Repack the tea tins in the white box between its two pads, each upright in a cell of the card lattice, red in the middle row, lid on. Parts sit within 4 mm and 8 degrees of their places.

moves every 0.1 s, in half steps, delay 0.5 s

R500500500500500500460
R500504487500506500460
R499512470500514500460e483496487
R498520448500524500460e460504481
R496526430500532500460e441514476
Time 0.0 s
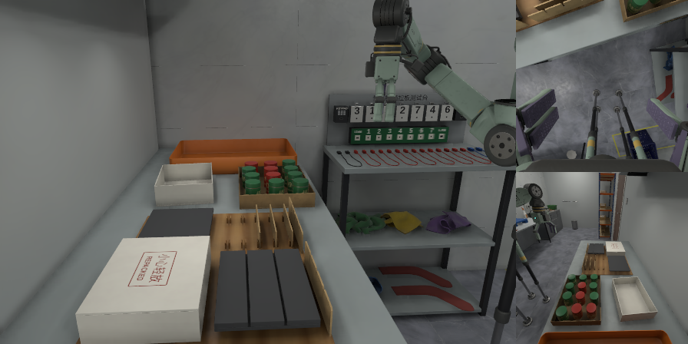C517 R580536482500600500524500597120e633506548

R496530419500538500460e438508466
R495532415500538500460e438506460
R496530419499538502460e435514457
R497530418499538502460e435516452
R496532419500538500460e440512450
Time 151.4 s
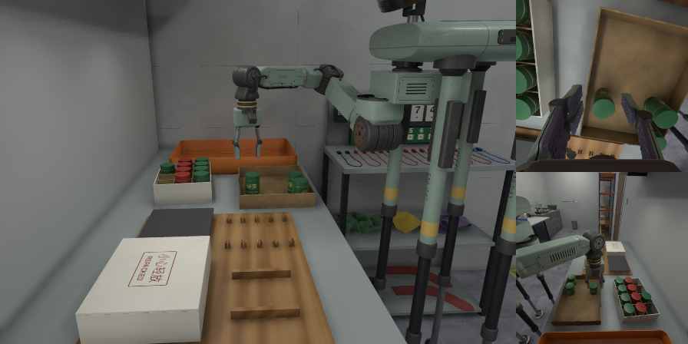C517 R494575548499600501597501525057e570519600

B502502500
B511509502
B523518503
B529522504
B524518503
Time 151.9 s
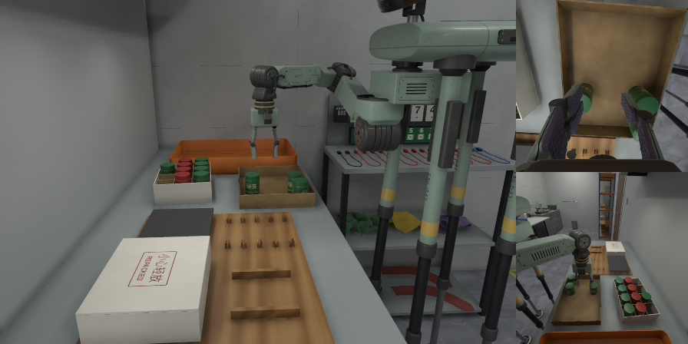C517 R508575547500600501599500511057e580518601

B512509502
hold
hold
hold
hold
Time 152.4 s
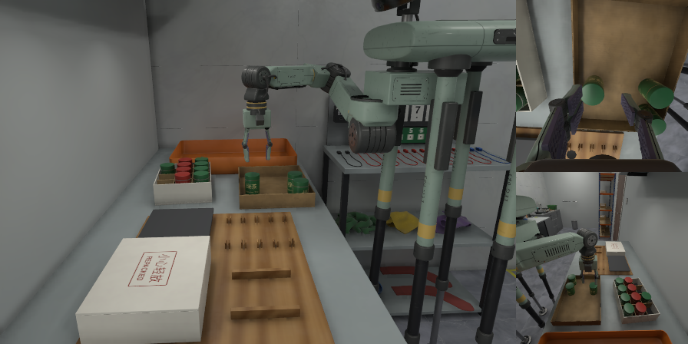C517 R500575539500600500599500512057e572518595

hold
hold
R500520500
R502540501
R502556501
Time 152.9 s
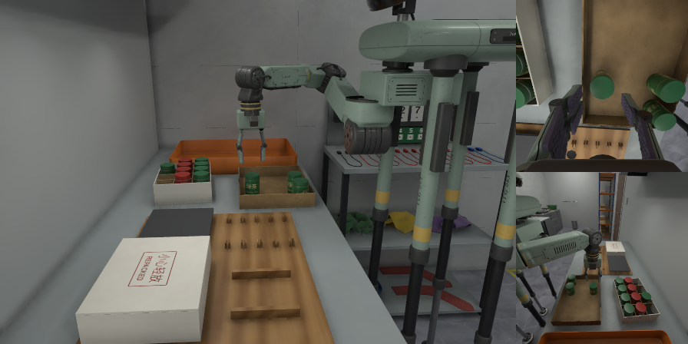C517 R498575537500600500599500513057e568518592

R502558501
R500554500499500502500
R500540500
R500524500
hold
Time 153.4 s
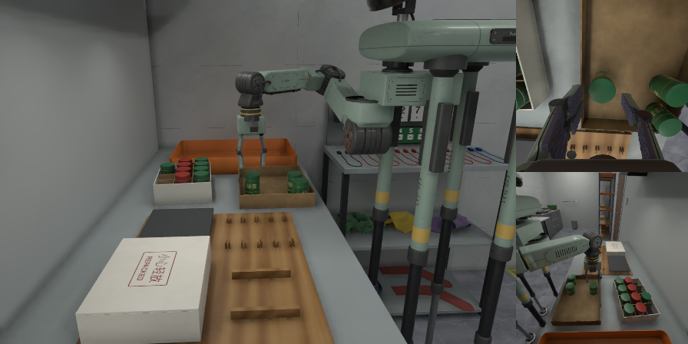C517 R498580537501600500599499513057e568520593

hold
R500498500500500500486
hold
R500500500
hold
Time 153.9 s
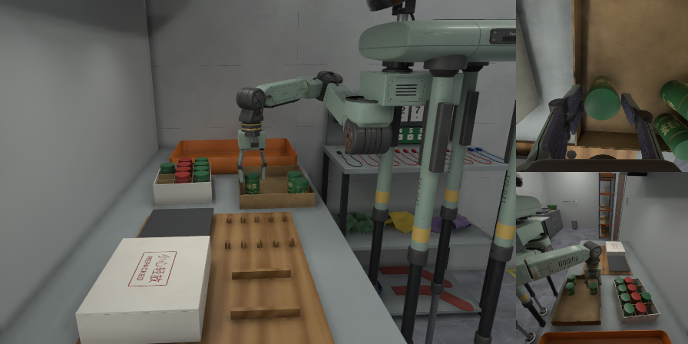C517 R498591537500600500599500513057e567525594

hold
hold
hold
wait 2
R500500500500500500495
hold
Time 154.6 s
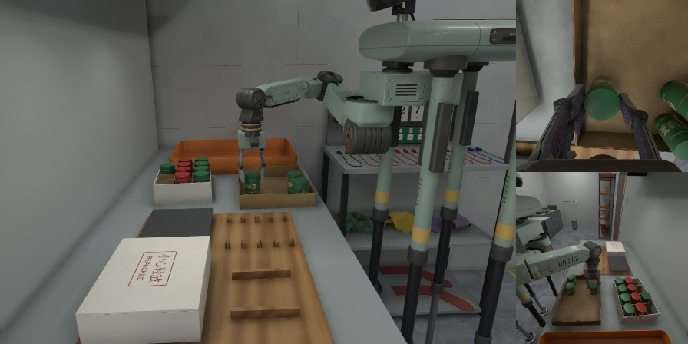C517 R498591537500600500599500513048e567525594

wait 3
R500490500
R500474500
R500454500
R500436500
R500424500
R495422502
R472428511500508500500e480486490
R445440522500518500500e457504495
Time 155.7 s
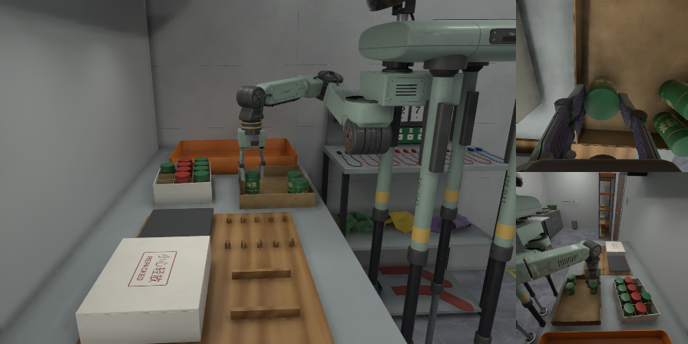C517 R498588537500600500599500513047e568524594

R419466534501524498500
R404488541501528498500
R399500543502530501500
R396502544501532503500
R396502544501532503500
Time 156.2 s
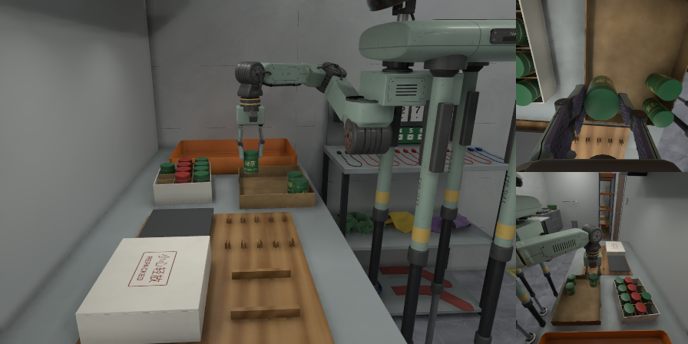C517 R496570538499600500599501511047e568518592

R396502544501532503500
R394500544503532503500
R396502544503532503500
R396500544503530503500
R396502544501530503500
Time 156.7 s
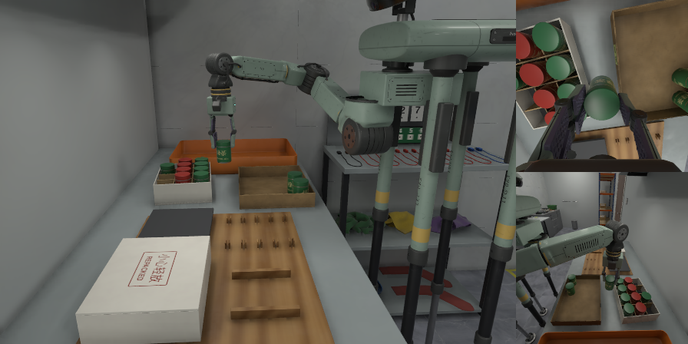C517 R475565546501600500599499488047e551518587

R396502544501530503500
R401504542503530503500
R427510530503522503500
R454518519503514503500e458510457
R478514513
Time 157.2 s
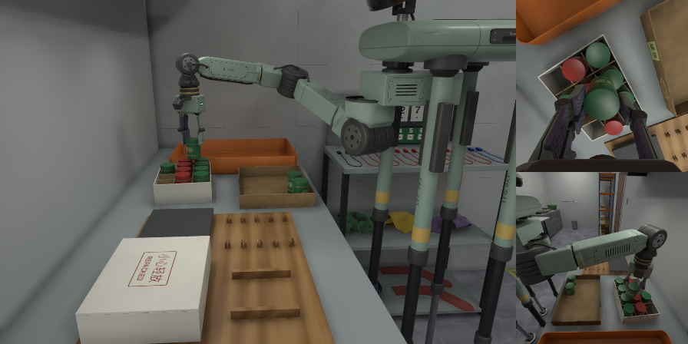C517 R445565559501600499591499458047e531520578

R492504505
R499500502502500501500
hold
hold
hold
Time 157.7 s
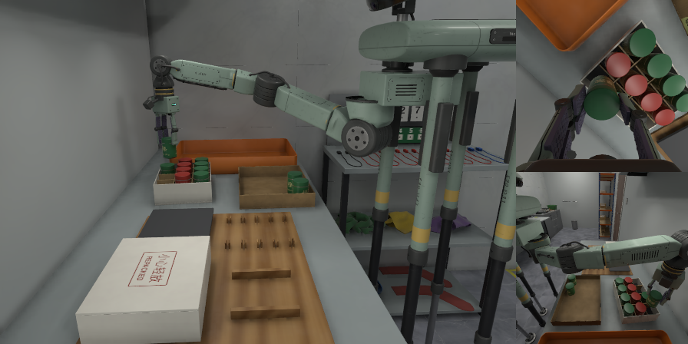C517 R424567567501600499580499440047e512525561

R500516500
R500534500
R500552500
R500560500
R500560500
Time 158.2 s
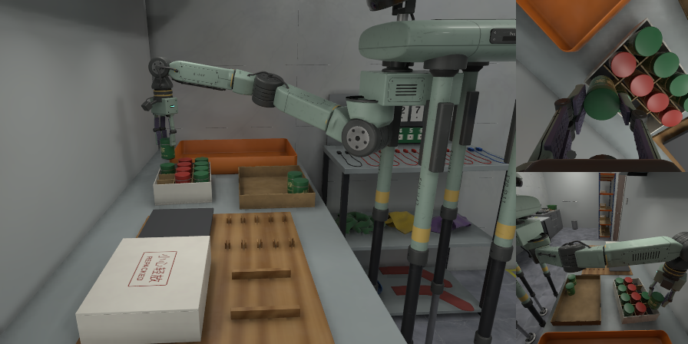C517 R423568568500600500579500439047e511525560

R500554500
R501540498
R500526500
R499512502
R500504500
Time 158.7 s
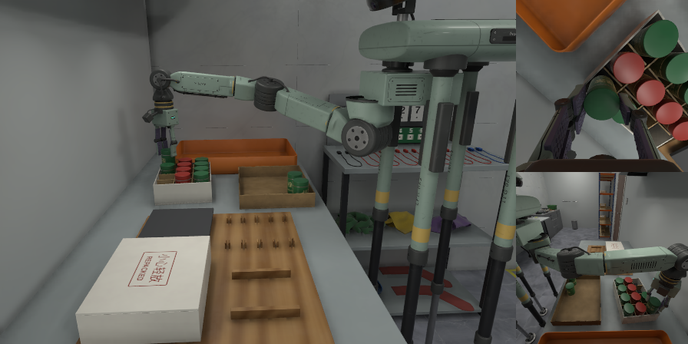C517 R423578568500600500579500439047e512529564

hold
hold
R500500500500502500510
hold
R500500500500500500500
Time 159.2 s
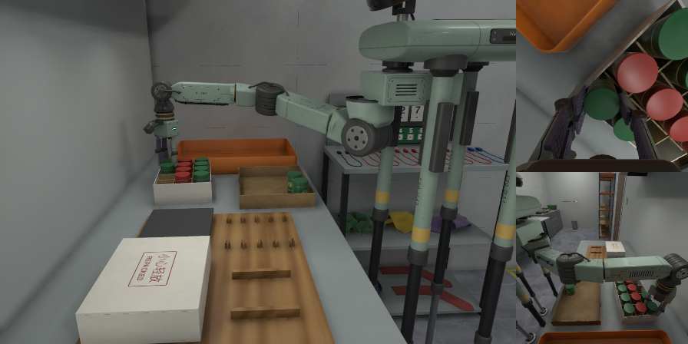C517 R423587568500600500579500439047e513533566

hold
R500496500
R500474500
R504450500
R529440496500494500500
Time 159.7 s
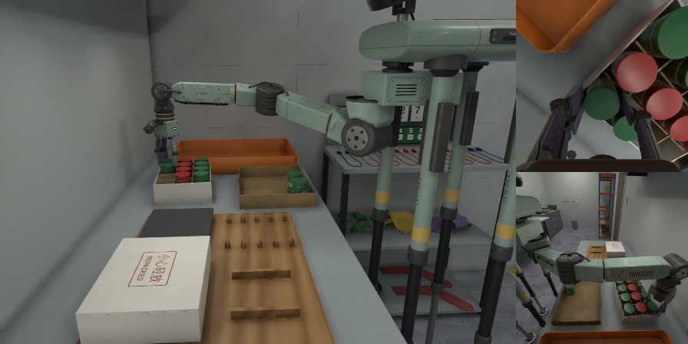C517 R423587568500600500579500438057e513533566

R559448490500486500500
R584470486500480500500
R596488482500478500500
R605500481499476497500
R606502480499476497500
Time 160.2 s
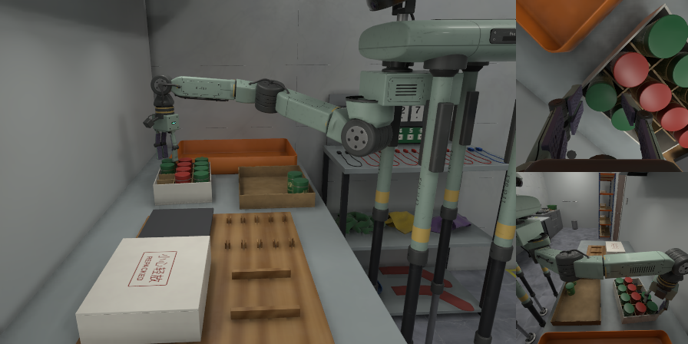C517 R424580568500600500579500439057e513530565

R608502480499476497500
R608500480497476497500
R603500481497476497500
R606502480499476497500
R606502480499476497500
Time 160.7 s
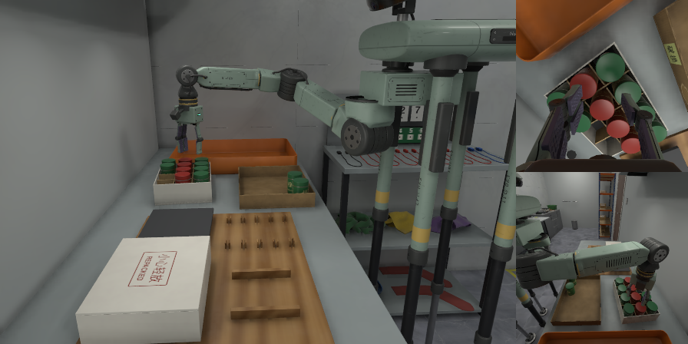C517 R447575564499600501589501455057e533522580

R608502480499476497500e589496518
R606502480497476497500e589498514
R606500480499476497500e588502509
R606500480499476497500
R605500481499476497500
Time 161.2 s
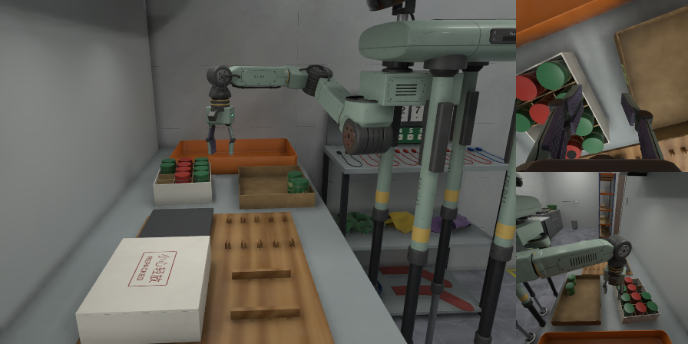C517 R474575559499600501597501475057e557520590

R605502481497476497500
R599502481499478497500
R578502484499482497500
R553500490499488497500
R527500495499492497500
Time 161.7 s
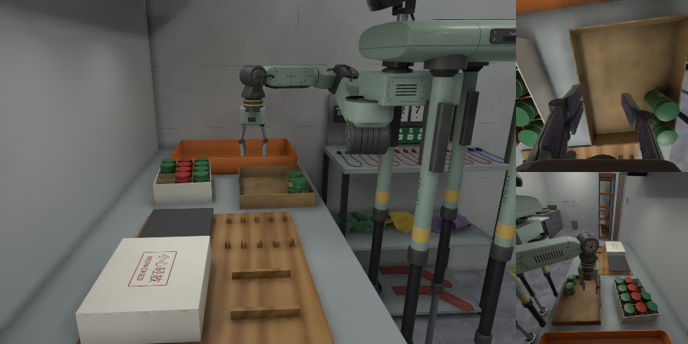C517 R502575554499600501600501496057e581520594

hold
hold
hold
B498502500
B491510500
